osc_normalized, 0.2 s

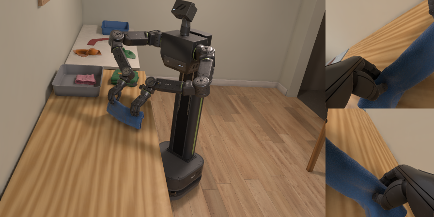R 565 -85 98, 9 0 -100, 100 0 9, 8, tips 14 33 103, 18 54 106, 3 53 105, -11 48 103, -24 48 92. L 561 93 98, 9 1 -100, -100 0 -9, 7, tips 16 -35 102, 18 -56 106, 4 -54 105, -11 -49 102, -24 -49 92. Base. Camera 1693 1222 964, -69 -56 -46, -67 74 10

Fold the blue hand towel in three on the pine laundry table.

[0.033, 0.000, 0.109, 0.000, 0.000, 0.000, 1.00, 0.000, 0.000, 0.000, 0.000, 0.000, 0.000, 0.000, 0.000, 0.000, 0.000, 0.000, 0.000, 0.000, 0.000, 0.000, 0.038, -0.002, 0.105, -0.006, -0.015, -0.001, 1.00, 0.000, 0.000, 0.000, 0.000, 0.000, 0.000, 0.000, 0.000, 0.000, 0.000, 0.000, 0.000, 0.000, 0.000, 0.000, 0.000, 0.000, 0.000]
